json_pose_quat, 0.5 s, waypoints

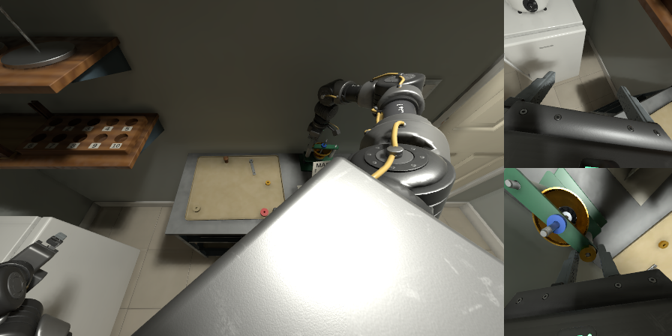R 375 -694 172, 0 0 -100, -28 96 0, 35. L 512 323 337, 69 21 -69, 29 -96 0, 110. Base. Head -41 54. Camera 106 -48 810, 45 -38 -81, -65 -76 0
{"right": {"position": [0.375, -0.694, 0.172], "rotation": [0.000, -0.142, 0.990, 0.002], "gripper": 0.035}, "left": {"position": [0.512, 0.323, 0.337], "rotation": [0.060, -0.910, -0.136, -0.386], "gripper": 0.110}, "base": [0.000, 0.000, 0.000], "head": [-0.708, 0.939]}

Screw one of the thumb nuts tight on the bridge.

{"right": {"position": [0.375, -0.693, 0.172], "rotation": [0.000, -0.139, 0.990, 0.002], "gripper": 0.015}, "left": {"position": [0.512, 0.324, 0.337], "rotation": [0.057, -0.912, -0.137, -0.383]}, "base": [0.000, 0.000, 0.001]}
